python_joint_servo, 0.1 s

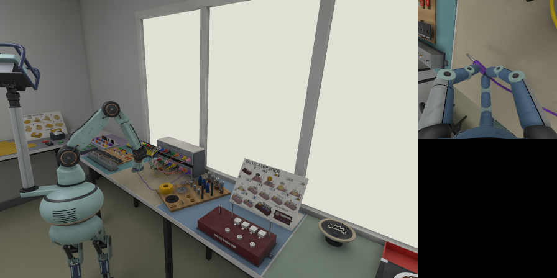R joints 75 38 120 70 47 27, 224 -367 56, 56 16 -81, -78 -23 -59, 12, tips 0 -25 147, 9 1 143, -9 1 143. Torso joints 284. Base. Camera -1489 -475 857, 92 -25 -31, -26 -97 2
arm.servo_j([1.305, 0.664, 2.102, 1.217, 0.815, 0.469])
arm.gripper.move(0.012)
arm.move_thumb(0.000, -0.025, 0.147)
arm.move_index(0.009, 0.001, 0.143)
arm.move_middle(-0.009, 0.001, 0.143)
torso.move(0.284)
base.move(0.000, 0.000, 0.000)

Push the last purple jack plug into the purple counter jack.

arm.servo_j([1.347, 0.556, 2.140, 1.253, 0.763, 0.582])
arm.gripper.move(0.000)
arm.move_thumb(0.000, -0.024, 0.147)
arm.move_index(-0.005, 0.000, 0.137)
arm.move_middle(0.005, -0.001, 0.137)
